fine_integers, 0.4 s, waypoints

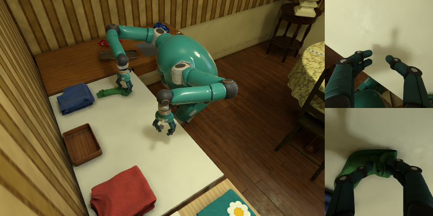R 418 17 31, 6 -6 -100, -73 68 -9, 30, tips 0 -24 145, 12 23 147, -12 23 147. L 285 500 102, 0 -1 -100, 85 -52 1, 30, tips 0 24 146, 12 -23 146, -12 -23 147. Base. Camera 492 1160 958, -20 -68 -71, -96 29 -1
41848,1733,3056,-12403,28497,-1271,3045,0,-2428,14526,1151,2320,14658,-1152,2334,14670,28520,49968,10159,27292,15350,-121,3014,0,2433,14563,1151,-2289,14620,-1151,-2293,14652,0,0,0

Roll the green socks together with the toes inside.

41785,1774,3637,-12214,28087,-2714,2322,0,-2174,14526,1151,1974,14657,-1152,1985,14667,28524,49965,10164,27290,15352,-119,3027,0,2374,14508,1151,-2323,14629,-1152,-2327,14661,6,14,1
